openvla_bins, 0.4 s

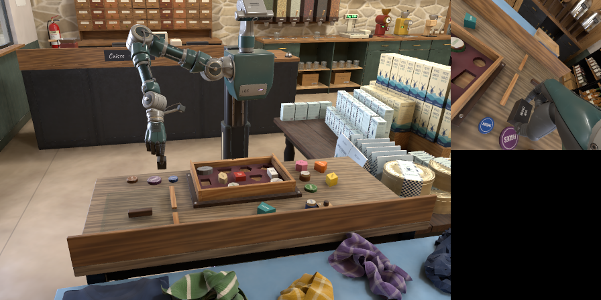R -243 32 1368, 0 92 40, 16 40 -91, 29, tips 15 16 124, 14 75 125, 6 45 63, -10 42 56, -22 41 52. Base. Camera 699, 1 -92 -40

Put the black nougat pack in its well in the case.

203 131 124 128 123 126 35 127 128 128 129 127 128 128 128 128 128 128 128 127 129 127 128 128 128
